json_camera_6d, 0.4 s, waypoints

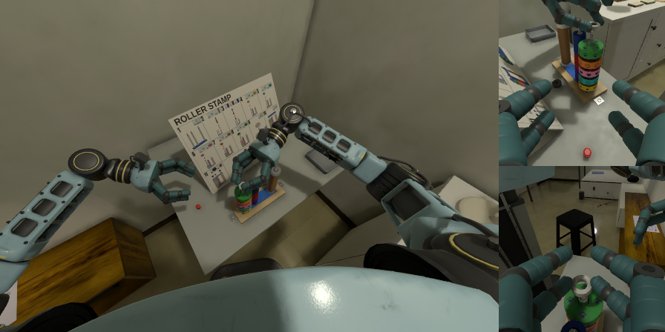R -19 43 435, -60 79 -13, -77 -52 36, 17, tips 19 -16 131, 19 16 131, -19 17 131, -19 -17 131. L -178 48 478, 91 23 34, 1 82 -57, 59, tips 19 38 131, 19 -38 131, -19 -38 131, -19 37 131. Base. Head -9 55. Camera 587, 0 -57 -82
{"right": {"position": [-0.019, 0.043, 0.435], "rotation": [-0.218, -0.317, -0.923, -0.772, -0.522, 0.362], "gripper": 0.017, "thumb": [0.019, -0.016, 0.131], "index": [0.019, 0.016, 0.131], "middle": [-0.019, 0.017, 0.131], "ring": [-0.019, -0.017, 0.131]}, "left": {"position": [-0.178, 0.048, 0.478], "rotation": [0.406, -0.521, -0.751, 0.007, 0.823, -0.567], "gripper": 0.059, "thumb": [0.019, 0.038, 0.131], "index": [0.019, -0.038, 0.131], "middle": [-0.019, -0.038, 0.131], "ring": [-0.019, 0.037, 0.131]}, "base": [0.000, 0.000, 0.000], "head": [-0.161, 0.966]}

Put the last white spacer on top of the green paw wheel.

{"right": {"position": [-0.019, 0.060, 0.462], "rotation": [-0.219, -0.317, -0.923, -0.772, -0.522, 0.362], "gripper": 0.031, "thumb": [0.019, -0.024, 0.131], "index": [0.019, 0.024, 0.131], "middle": [-0.019, 0.017, 0.129], "ring": [-0.019, -0.017, 0.129]}, "left": {"position": [-0.178, 0.048, 0.478], "rotation": [0.407, -0.521, -0.751, 0.007, 0.823, -0.568], "gripper": 0.060, "thumb": [0.019, 0.037, 0.131], "index": [0.019, -0.038, 0.131], "middle": [-0.019, -0.038, 0.131], "ring": [-0.019, 0.038, 0.131]}, "base": [0.000, 0.000, 0.000], "head": [-0.160, 0.966]}
